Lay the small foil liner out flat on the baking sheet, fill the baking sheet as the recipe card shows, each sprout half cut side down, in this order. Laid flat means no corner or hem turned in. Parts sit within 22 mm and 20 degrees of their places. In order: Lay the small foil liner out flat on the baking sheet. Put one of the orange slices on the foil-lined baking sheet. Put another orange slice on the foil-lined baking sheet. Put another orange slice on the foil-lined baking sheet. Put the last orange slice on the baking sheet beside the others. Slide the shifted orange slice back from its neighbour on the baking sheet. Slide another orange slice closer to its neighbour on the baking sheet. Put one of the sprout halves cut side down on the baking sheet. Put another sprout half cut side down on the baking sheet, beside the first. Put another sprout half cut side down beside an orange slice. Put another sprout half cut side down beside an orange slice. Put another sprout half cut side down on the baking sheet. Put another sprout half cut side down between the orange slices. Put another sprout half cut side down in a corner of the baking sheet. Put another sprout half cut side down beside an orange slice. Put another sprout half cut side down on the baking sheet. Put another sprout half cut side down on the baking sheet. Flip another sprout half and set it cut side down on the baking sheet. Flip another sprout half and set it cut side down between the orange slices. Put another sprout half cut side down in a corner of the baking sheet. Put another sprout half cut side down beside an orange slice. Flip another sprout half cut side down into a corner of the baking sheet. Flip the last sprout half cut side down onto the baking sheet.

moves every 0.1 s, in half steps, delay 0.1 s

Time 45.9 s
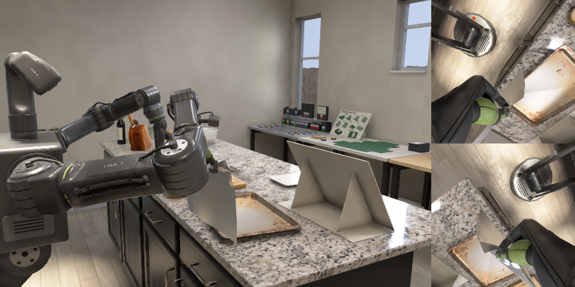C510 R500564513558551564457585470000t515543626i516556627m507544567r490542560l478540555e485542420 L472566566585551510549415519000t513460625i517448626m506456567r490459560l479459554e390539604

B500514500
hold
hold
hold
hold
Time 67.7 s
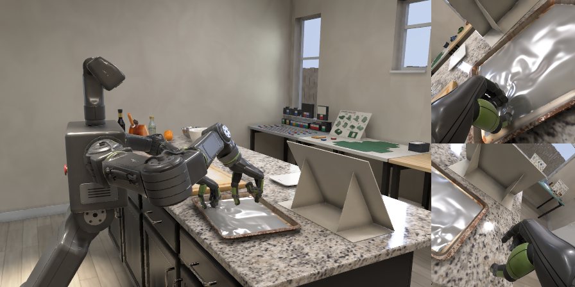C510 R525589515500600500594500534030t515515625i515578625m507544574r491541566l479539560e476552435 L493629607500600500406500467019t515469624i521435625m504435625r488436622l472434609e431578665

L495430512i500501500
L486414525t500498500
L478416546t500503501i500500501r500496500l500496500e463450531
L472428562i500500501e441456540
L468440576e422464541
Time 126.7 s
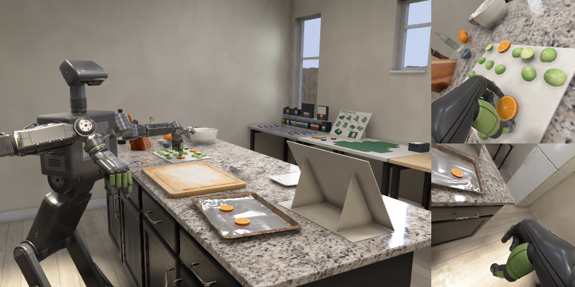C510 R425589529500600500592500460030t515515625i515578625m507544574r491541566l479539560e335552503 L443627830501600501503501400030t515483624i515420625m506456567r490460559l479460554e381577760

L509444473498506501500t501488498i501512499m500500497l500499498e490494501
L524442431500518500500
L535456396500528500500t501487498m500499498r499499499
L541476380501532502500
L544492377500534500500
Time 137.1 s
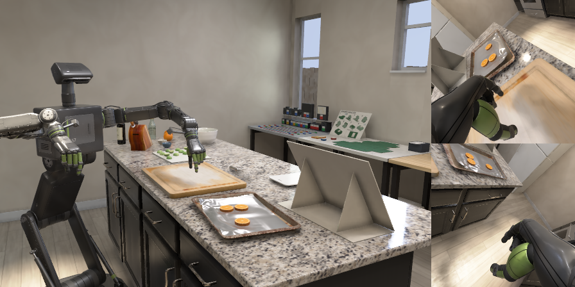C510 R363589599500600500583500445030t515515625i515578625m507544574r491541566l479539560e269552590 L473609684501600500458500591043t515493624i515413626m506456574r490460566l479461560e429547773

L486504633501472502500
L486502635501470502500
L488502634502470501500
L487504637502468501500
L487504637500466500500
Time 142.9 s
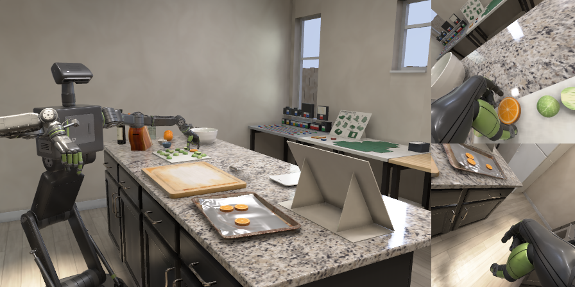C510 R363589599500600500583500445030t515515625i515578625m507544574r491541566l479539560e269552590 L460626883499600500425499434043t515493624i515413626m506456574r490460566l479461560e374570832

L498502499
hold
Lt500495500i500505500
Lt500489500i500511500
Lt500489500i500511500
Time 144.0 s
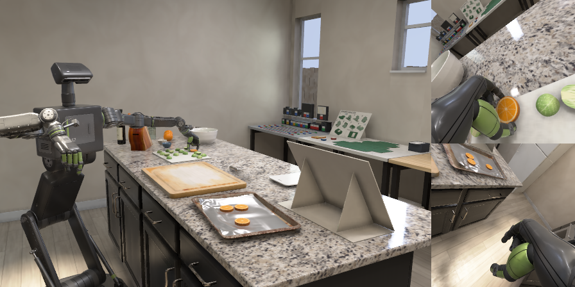C510 R363589599500600500583500445030t515515625i515578625m507544574r491541566l479539560e269552590 L460627884499600500425499434034t515488624i515423625m506456573r490460565l479461559e374571832

Li501511499m500500497r500500497l501499497
Lm500500497
Lm500500497r500500497
Lm500500497r500500497l500500498
L499496498
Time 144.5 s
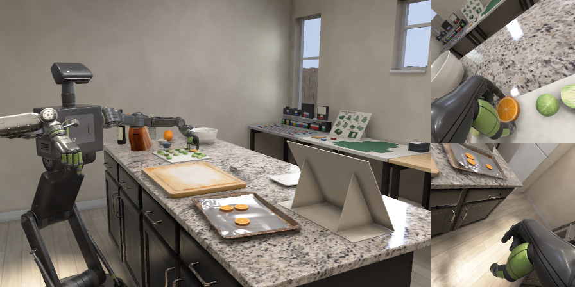C510 R363589599500600500583500445030t515515625i515578625m507544574r491541566l479539560e269552590 L460627883499600500425499434032t515487625i515424626m506456568r490460561l479460555e374571832

L499478498t501488498m500500497r500499497l500500498
L498454499
L498434499
L497424497t501488499m500499498r499499499l500499499
L499436496
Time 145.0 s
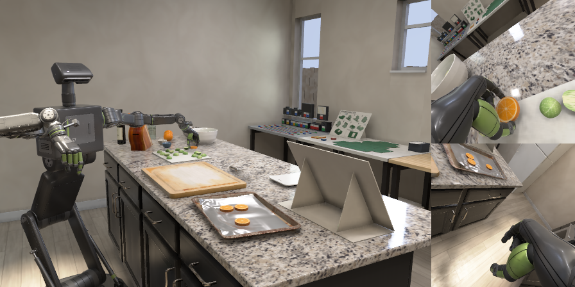C510 R363589599500600500583500445030t515515625i515578625m507544574r491541566l479539560e269552590 L460619884500600500425500434031t515486624i515423626m506456564r491459557l479460552e373569833

L499456498
L500478500r500498499l500499499
hold
hold
hold
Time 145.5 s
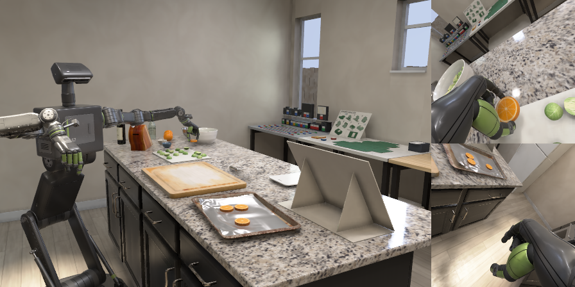C510 R363589599500600500583500445030t515515625i515578625m507544574r491541566l479539560e269552590 L460609884499600500425500434032t515486624i515423626m506455563r490457556l478458551e374566833

hold
B503498500
B509494500
B516490501
B523487501
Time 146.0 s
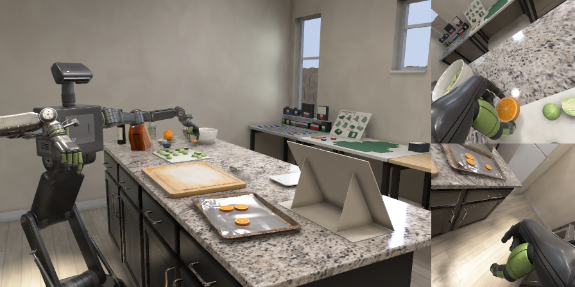C510 R364589597501600499583499445030t515515625i515578625m507544574r491541566l479539560e270552588 L460610882500600499425499434032t515486624i515423626m506455563r490457556l478458551e374566832

B530483501
B535479501
B540476502
L499496496 B545474502
B549471502
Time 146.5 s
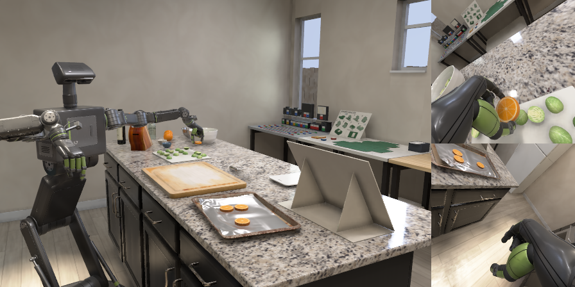C510 R375589575500600500584499445030t515515625i515578625m507544574r491541566l479539560e282552565 L470609860500600500425500433032t515486624i515423626m506455563r490457556l478458551e385566809

B553468502
B557466502
B559465502
Lt502488499 B560464502
B561464502
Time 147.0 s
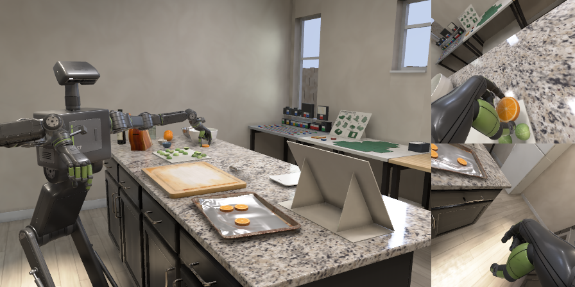C510 R390589546500600500584500446030t515515625i515578625m507544574r491541566l479539560e295552540 L483609832500600500426500433032t515486624i515423626m506455563r490457556l478458551e396566784

B562464502
B562464502
B559465503
B557466503
B555467502
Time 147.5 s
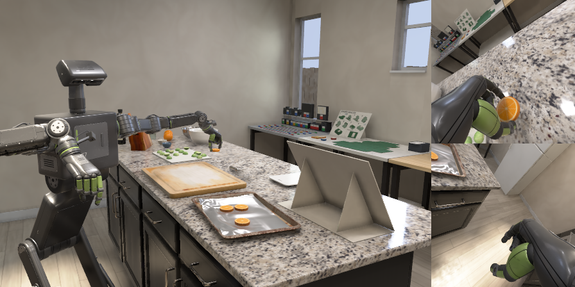C510 R409589513500600500584500447030t515515625i515578625m507544574r491541566l479539560e314552505 L499609799499600500426500432032t516486624i515423626m506455563r490457556l478458551e413566750

B551470501
B547472501
B542475502
B537478502
B532481501
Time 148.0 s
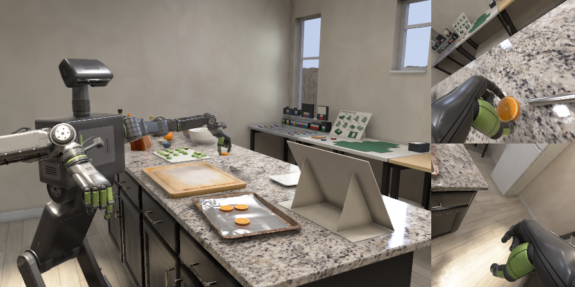C510 R425590484500600500585500447030t515515625i515578625m507544574r491541566l479539560e331552473 L513609771499600500427500432032t516486624i515423626m506455563r490457556l478458551e428566719

B526485501
B518489501
B512493501
B505497500
hold
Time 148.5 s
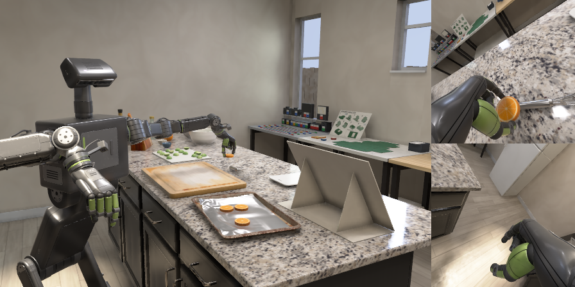C510 R430590475500600500585500447030t515515625i515578625m507544574r491541566l479539560e336552464 L517609762499600500427500431032t516486624i515423626m506455563r490457556l478458551e432566710

hold
hold
hold
hold
L501496473500504500500
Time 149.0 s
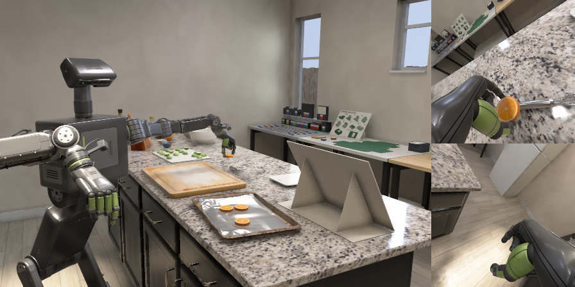C510 R429589476500600500585500447030t515515625i515578625m507544574r491541566l479539560e336552463 L517609763500600500427500432032t516486624i515423626m506455563r490457556l478458551e433566710

L502498448500506500500t500488499
L506498417500512500500
L509498391500518500500
L511498376500520500500
L511498370500522500500e480508502
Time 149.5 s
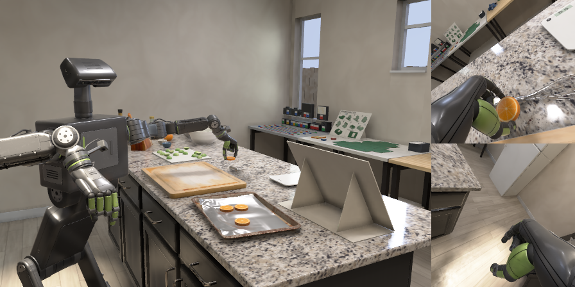C510 R429589476500600500585500447030t515515625i515578625m507544574r491541566l479539560e336552463 L519610743500600500420500440032t516486625i515423626m506455563r490457556l478458551e426567711

L511498370500526500500e492508500
L511498372498528501500e502504499
L511498370498530501500e512498499
L513498370500530500500e518498497
L513498370500530500500
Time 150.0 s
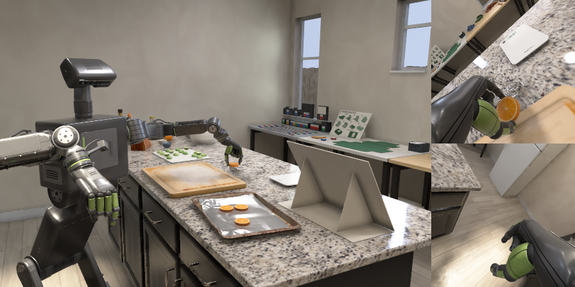C510 R430589476500600500585500447030t515515625i515578625m507544574r491541566l479539560e336552463 L523610708500600501408500461032t516486625i515423626m506455563r490457556l478458551e424568711

L513500371498532501500
L511500370498532501500
L511498370500532500500
L511498370500532500500e558490484
L511500372498532501500
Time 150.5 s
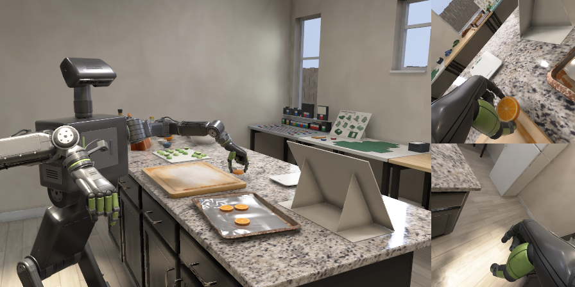C510 R430589475500600500585500447030t515515625i515578625m507544574r491541566l479539560e336551463 L526611673500600501401500490032t516486625i515423626m506455563r490457556l478458551e434565710

L511498372498532501500
L511498372500532500500
L511498370499532498500
L511498370499530498500
L509500373500528500500
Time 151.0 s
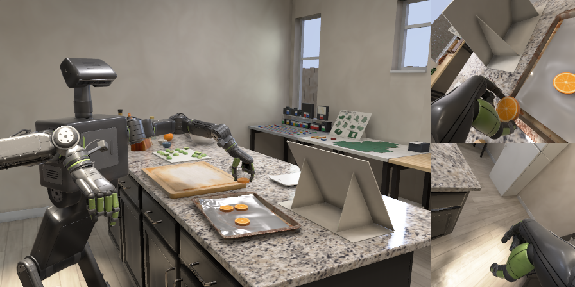C510 R430589475500600500585500447030t515515625i515578625m507544574r491541566l479539560e336551463 L530611638500600501402500520032t516486625i515423626m506455563r490457556l478458551e453559702

L509498373498528501500
L509498373498526499500
L509498371499524498500e571472420
L510498374499522498500t499488498
L511494376499520498500
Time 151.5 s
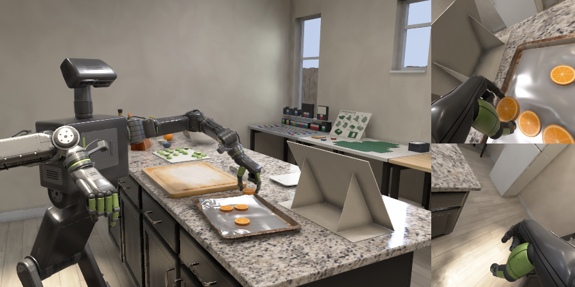C510 R430590475500600500585500447030t515515625i515578625m507544574r491541566l479539560e336552463 L534612603500600501410499543032t516486625i515423626m506455563r490457556l478458551e474553683

L508498388498516501500
L507498407498510501500
L504498434
L502498456499502498500
L500496479
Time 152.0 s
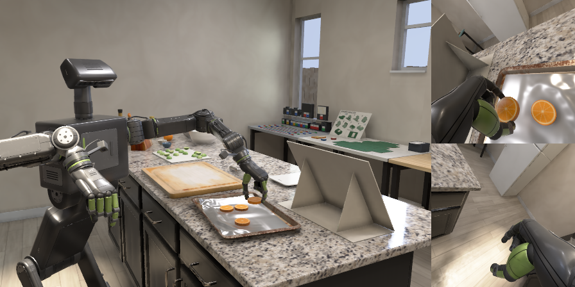C510 R430590475500600500585500447030t515515625i515578625m507544574r491541566l479539560e336552463 L536612578499600501415499552032t514486624i515423626m506455563r490457556l478458551e486550662

hold
hold
Lt502488499i501512498
hold
hold
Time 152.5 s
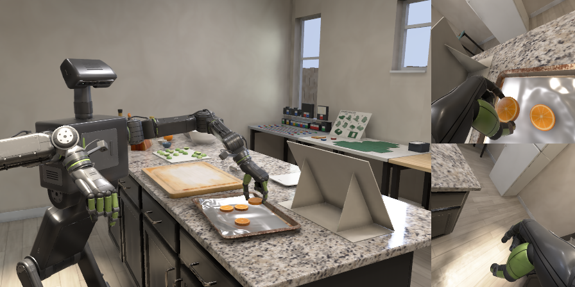C510 R430589475500600500585500447030t515515625i515578625m507544574r491541566l479539560e336552463 L536612576500600500415500552032t515486624i515423626m506455563r490457556l478458551e487549660

L499500504
hold
hold
hold
L494514502
L492534500
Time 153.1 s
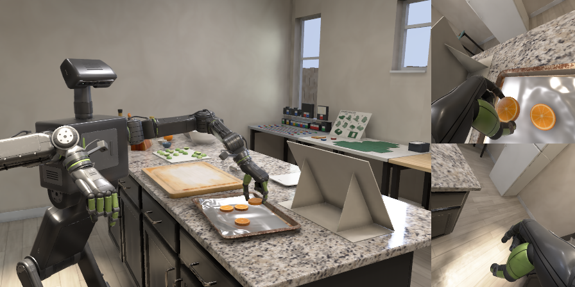C510 R430589475500600500585500447030t515515625i515578625m507544574r491541566l479539560e336552463 L537612576500600500415500552032t515486624i515424625m506455563r490457556l478458551e487550660

L494550500e504514493
L496556499e505514488
L498548501e503518495
L499534502t500491499i500508499e501518498
L499512502t500497500i500503500e501508498
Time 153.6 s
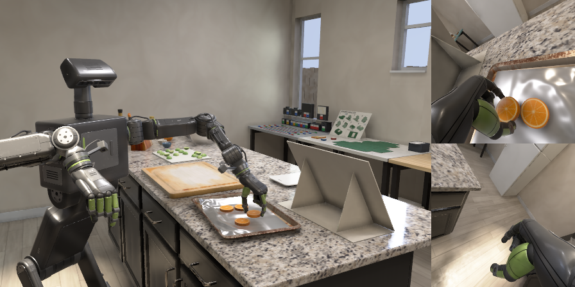C510 R430590475500600500585500447030t515515625i515578625m507544574r491541566l479539560e336552463 L535625576500600501415499553032t516486624i515424625m506455563r490457556l478458551e488554658

Lt500501500i500499500e500502500
Lt500503500i500497500
Lt500505500i500495500
Lt500506500i500492500m500501505r500502504l500501504
Lt500503500i500494500m500501506r500501504l500501503
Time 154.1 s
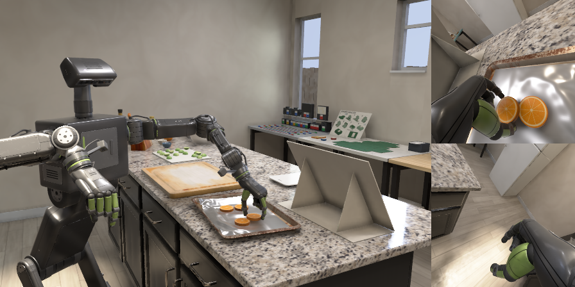C510 R430590475500600500585500447030t515515625i515578625m507544574r491541566l479539560e336551463 L535627576500600500415500552036t515489624i515420626m506455563r490457556l478458551e488555658

Li500497500m500500507r500502507l501502506
L498494501t500499500m500500506l500500503
L498476501i500501500m500500505r500500504l500500503
L498456501r500500502l500500502
L499436502m500500502r500500502
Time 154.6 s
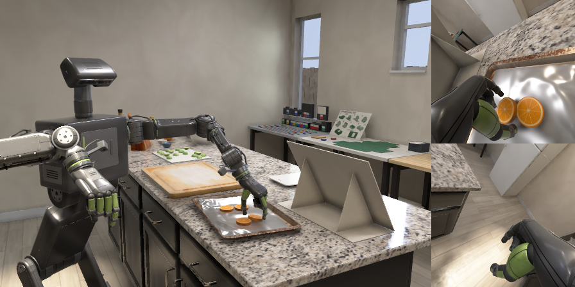C510 R430590475500600500585500447030t515515625i515578625m507544574r491541566l479539560e336551463 L535625576500600500415500552041t515492624i515415626m506456572r490459563l478460557e488554658

L497428503
L498436501r500500502l501500501
L498458501e497480503
L499478502
Ll500501501
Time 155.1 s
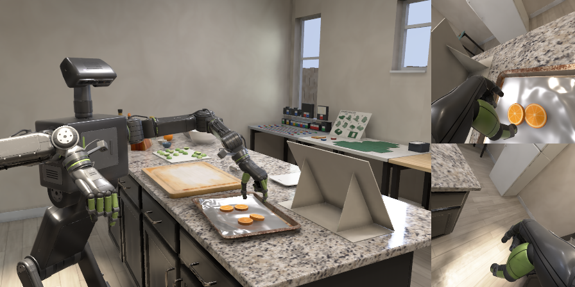C510 R429590475500600500585500447030t515515625i515578625m507544574r491541566l479539560e336551463 L535610576500600500415500552041t515492624i515415626m506456574r490459566l479460559e487549660

hold
hold
hold
hold
hold
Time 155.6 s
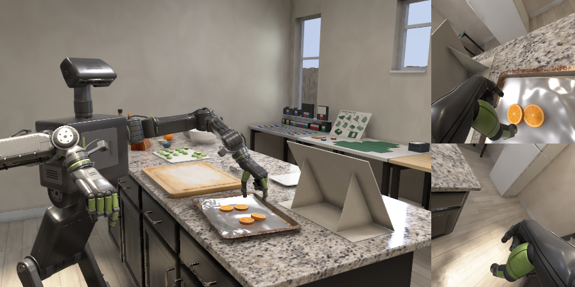C510 R430589475500600500585500447030t515515625i515578625m507544574r491541566l479539560e336551463 L535609576500600500415500552041t515492624i515415626m506456574r490459566l479461560e487548660

hold
hold
hold
hold
hold
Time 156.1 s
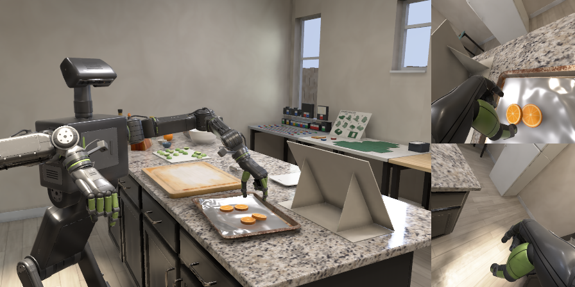C510 R430589475500600500585500447030t515515625i515578625m507544574r491541566l479539560e336551463 L535609576500600500415500552041t515492624i515415626m506456574r490459566l479461560e487548660

hold
hold
hold
hold
L494506500500508500500t500502500i500497500
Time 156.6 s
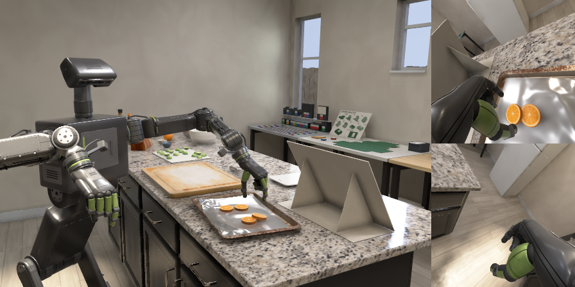C510 R430590475500600500585500447030t515515625i515578625m507544574r491541566l479539560e336551463 L535609576500600500415500552041t515492624i515415626m506456574r490459566l479461560e487548660

L491516496500518500500
L486522496498526501500
L486524494498534501500
L484526494499538498500
L484528496499536498500
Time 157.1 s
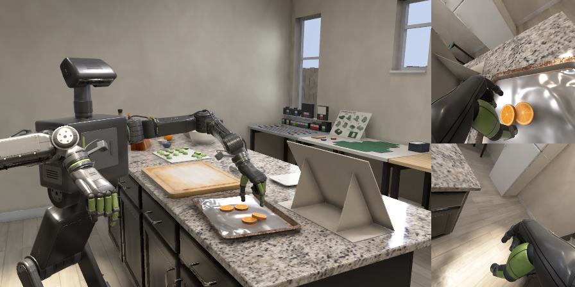C510 R430589475500600500585500447030t515515625i515578625m507544574r491541566l479539560e336551463 L533615575500600500429500570044t515493624i515413626m506456574r490459566l479461560e487551662

L486540496500528500500
L491550496500520500500e505514488
L493548498500512500500
L498536501
L499518502
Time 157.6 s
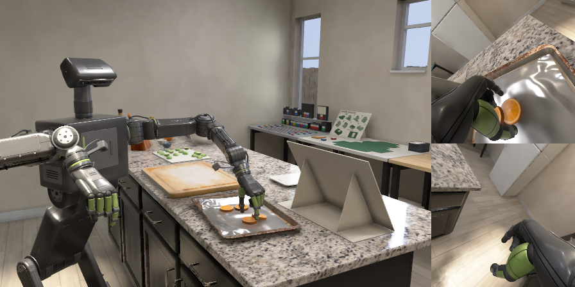C510 R430590475500600500585500447030t515515625i515578625m507544574r491541566l479539560e336551463 L530625574500600500444500583044t515493624i515412626m506456574r490459566l479461560e487555661

hold
L498498501
Lt500495500i500504500
L498498501t500488500i500511500
hold
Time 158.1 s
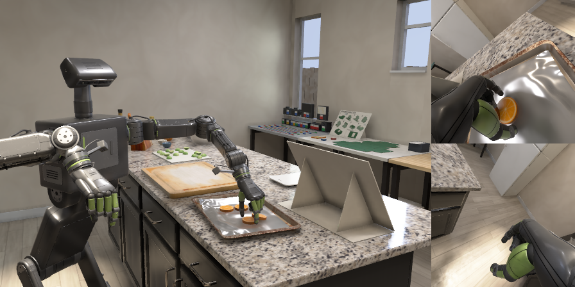C510 R430589475500600500585500447030t515515625i515578625m507544574r491541566l479539560e336551463 L530628574500600500444500583041t515491624i515414626m506456574r490459566l479461560e488556660

Lt500490500i500511500
Lt500501500i500502500
Lt500497499i501506499m500500499r500500498l500500499
Lt501492499i502510499m500500497r500500497l501500497
Lt501489499
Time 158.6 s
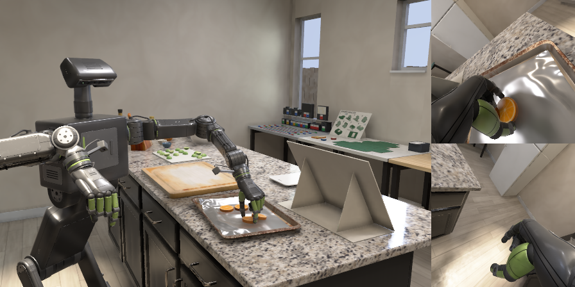C510 R430589475500600500585500447030t515515625i515578625m507544574r491541566l479539560e336551463 L530628574500600500444500583033t515487624i515421626m506456574r490459565l478461559e488556660

Lt501486498i501512498m500500497r500500497l501499497
Lm500500497r500500497l501499497
Li500512498m500500497
Lm500500497r500500497l500500498
Lm500500497l500500498
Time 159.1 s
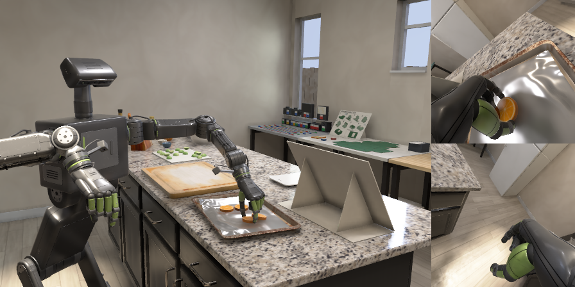C510 R430590475500600500585500447030t515515625i515578625m507544574r491541566l479539560e336551463 L530628574500600500444500583030t515485624i515422625m506456569r490459561l479460555e488556660

hold
L490496501m500500497r500499497l500499498
L480496497
L476496496
L476496496m500499498r499499499l500499499
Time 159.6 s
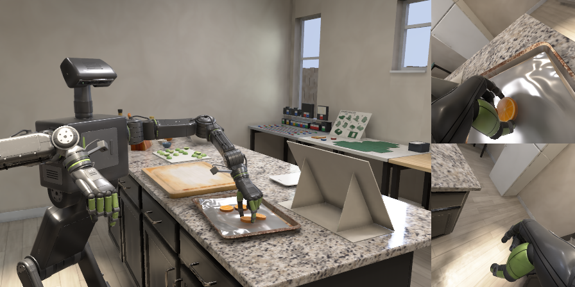C510 R430590475500600500585500447030t515515625i515578625m507544574r491541566l479539560e336551463 L527628573500600500444500583030t515484624i515422625m506456564r490459557l479459552e487556661

L474498495
L474498495
L476500496r500499499
L480502495t500490499i501510499
L487500498t500496500i500504500
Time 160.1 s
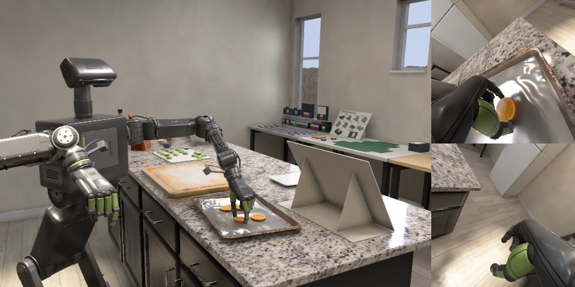C510 R430589475500600500585500447030t515515625i515578625m507544574r491541566l479539560e336551463 L522628572500600500444500583030t515484624i515422625m506455563r490458556l478458551e487556662

L494498500t500501500i500499500r500501500
Lt500503500i500497500
L499498502t500504500i500496500
Lt500507500i500493500m500501504r500502502l500501503
Lm500500506r500501506
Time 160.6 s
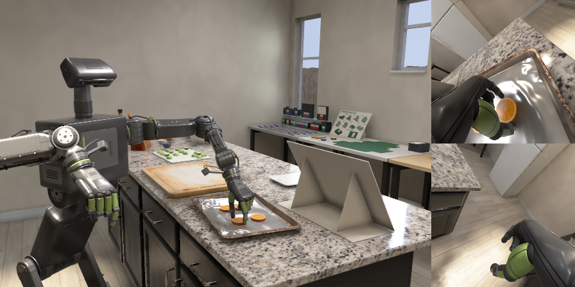C510 R430590475500600500585500447030t515515625i515578625m507544574r491541566l479539560e336551463 L521628571500600500444500583036t515488624i515419625m506455563r490458556l478458551e487556662

Lt500504500i501497500m500500506l501503504
Lt500501500m500500506r500500504l501501504
L499482502m500501505r500500502l500500503
L501462502t500501500i500499500m500501504r500500502l500500503
L522452510500504500500r500500502
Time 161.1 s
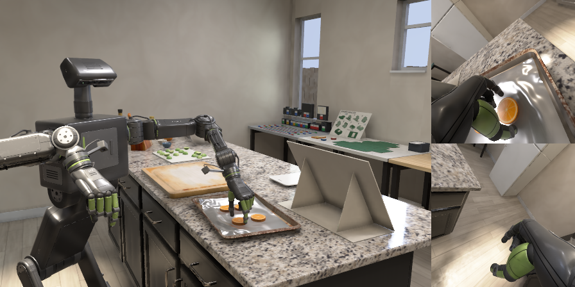C510 R430590475500600500585500447030t515515625i515578625m507544574r491541566l479539560e336551463 L521626571500600500444500583042t515493624i515414625m506456572r490460563l478460557e487556662

L550458523500508500500m500500501r500500502l500500502
L569474530498516501500m500500501r500500502
L573492531500524500500l500500501
L560500527500520500500
L541500520500514500500
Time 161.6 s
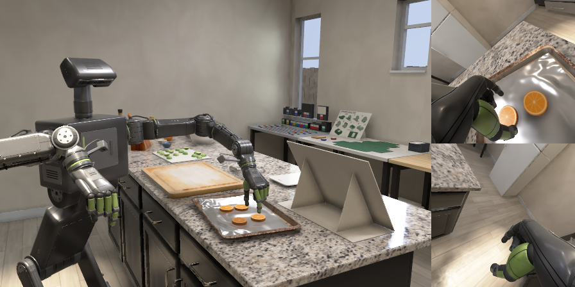C510 R430590475500600500585500447030t515515625i515578625m507544574r491541566l479539560e336551463 L537619578500600500456500590044t515494624i515413625m506457574r490460566l478461559e487555662

L520498511e502500491
L505496503499502498500
L498496501
hold
L498500501
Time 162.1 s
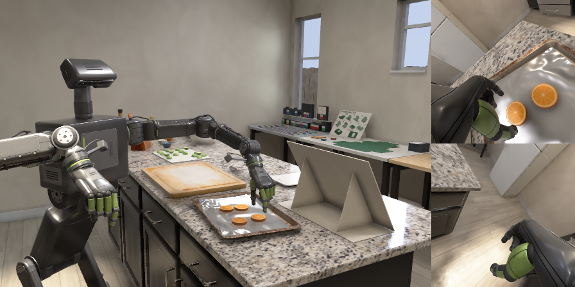C510 R429589475500600500585500447030t515515625i515578625m507544574r491541566l479539560e336552463 L540619579500600500459500591044t515494624i515413625m506457574r490460566l478461559e487555661

L499516502
L497534505
L495540505
L495534504
L495518504
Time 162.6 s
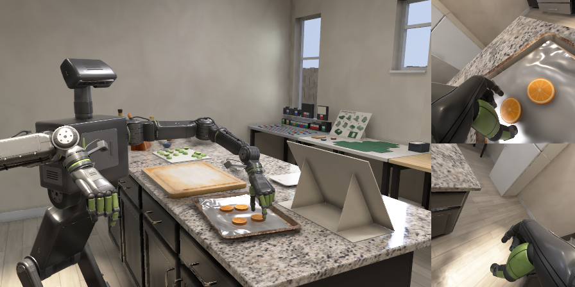C510 R430590475500600500585500447030t515515625i515578625m507544574r491541566l479539560e336552463 L540626580500600500459500591044t515494624i515413625m506457574r490460566l478461559e487558661

L497506503
hold
Lt500497500i500503500
Lt500488500i500512500
hold
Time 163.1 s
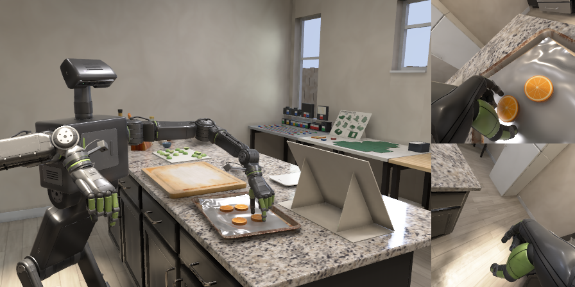C510 R430589475500600500585500447030t515515625i515578625m507544574r491541566l479539560e336552463 L539628580500600500459500591042t515492624i515415625m506457574r490460566l478461559e487559661

Lt500489500i500512500
Lt500501500i500502500
Lt501496499i501506499m500500499r500500499l501500499
Lt501491499i501510498m500500497r500500497l501500497
Lt500488499
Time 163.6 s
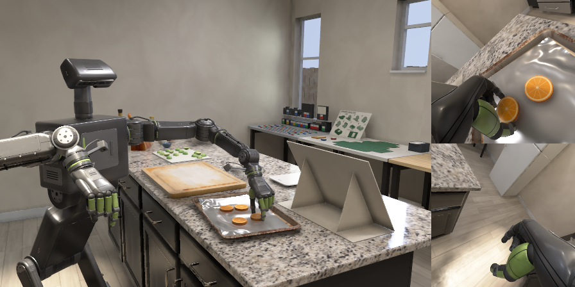C510 R430589475500600500585500447030t515515625i515578625m507544574r491541566l479539560e336552463 L539628580500600500459500591033t515488624i515422625m506457574r490460565l479461559e487559661

Lt500486499i501512499m500500497r500500497
Lm500500497r500500497l501500498
Lm500500497l501499498
Li501512498m500500497r500500497l501499498
Lm500500497r500500497l500500498
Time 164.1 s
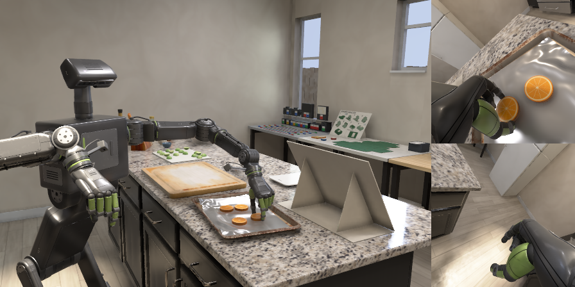C510 R430589475500600500585500447030t515515625i515578625m507544574r491541566l479539560e336552463 L539628580500600500459500591031t515486625i515423626m506456569r490460561l479460555e487559661

hold
L493496498m500500497r500499497l500500498
L490494493
L487494489
L487496489m500499498r499499499l500499499
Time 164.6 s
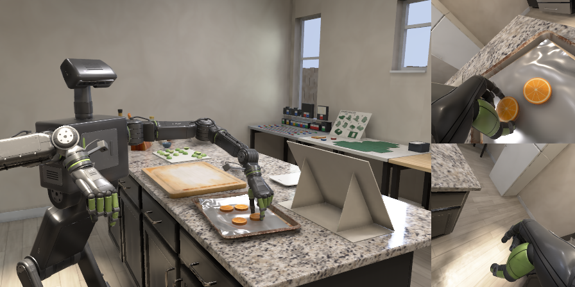C510 R430589475500600500585500447030t515515625i515578625m507544574r491541566l479539560e336552463 L538628579500600500459500591031t515486625i515423625m506456565r490459557l479460552e487559661

L487500491
L488502493t501490499i501510499
L491500496t500496500i500504500m500500501
L496498499t500501500i500499500m500501501r501501500l500501501
Lt500503500i500497500
